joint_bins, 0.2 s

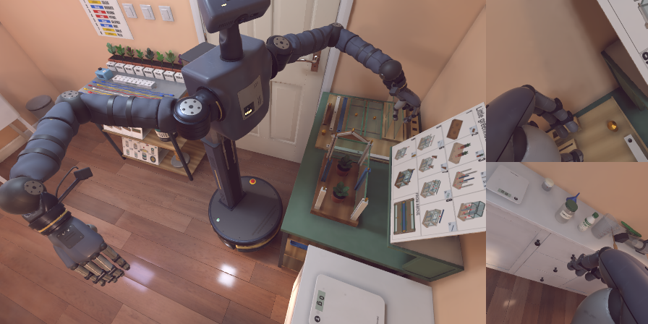R joints 76 144 -74 105 127 -65 -42, 160 -620 358, 0 0 -100, 100 0 0, 96, tips 15 -12 123, 21 106 124, 4 106 125, -13 107 122, -28 104 102. L joints 66 77 -72 103 54 -58 55, 564 438 214, 7 -4 -100, -94 -33 -5, 20, tips 15 -29 125, 24 -64 126, 7 -64 126, -10 -40 66, -21 -39 59. Torso joints 776. Base. Camera 555 -517 913, -44 44 -79, 77 63 -8

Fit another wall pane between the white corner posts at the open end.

128 128 128 128 128 128 128 255 128 128 128 128 128 128 128 128 128 128 128 128 128 128 128 125 137 131 107 150 145 95 53 128 128 128 128 128 128 128 128 128 128 128 128 128 128 128 128 128 128 128
